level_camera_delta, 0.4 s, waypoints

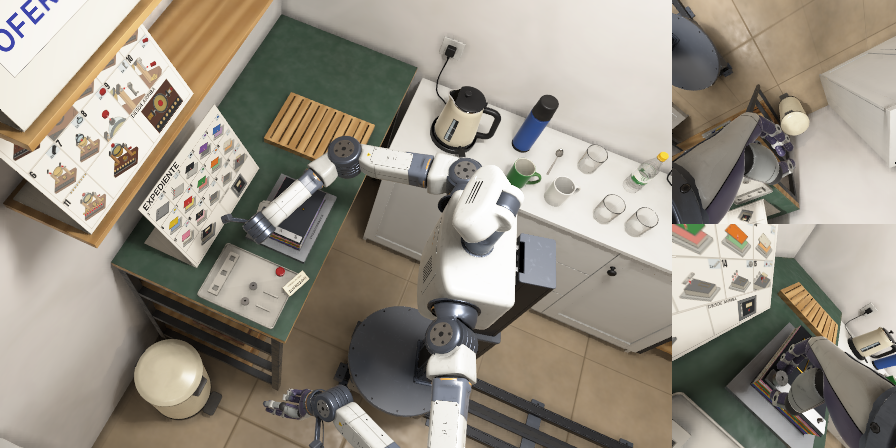R -66 1615 818, 2 100 3, 18 -4 98, 32, tips 15 24 125, 23 71 125, 6 70 125, -10 40 63, -22 40 57. L -22 1543 250, -93 31 19, -31 -95 4, 10, tips 15 -34 124, 24 -59 125, 7 -60 125, -10 -40 66, -21 -39 59. Camera 1703, 9 89 45, 100 -10 0

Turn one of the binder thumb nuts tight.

R500499500500431500499t500500500i500500500m500500500r500500503l500500502 L500500500500500500499i500500500m500499500r500500500l500500500
